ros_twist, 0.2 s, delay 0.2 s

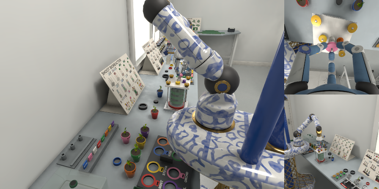R 283 -312 238, 0 0 -100, -20 -98 0, 26, tips 0 -22 146, 20 12 146, -16 9 145. Base. Camera 60 607 602, 40 -78 -48, -89 -45 -2

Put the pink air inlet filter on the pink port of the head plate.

twist: {linear: {x: -0.001, y: 0.000, z: -0.015}, angular: {x: 0.00, y: 0.00, z: 0.00}}
gripper: {position: 0.012}
thumb: {thumb_x: 0.000, thumb_y: 0.026, thumb_z: -0.023}
index: {index_x: -0.029, index_y: -0.018, index_z: -0.034}
middle: {middle_x: 0.031, middle_y: -0.015, middle_z: -0.024}
cmd_vel: {linear: {x: 0.000, y: 0.000}, angular: {z: 0.00}}
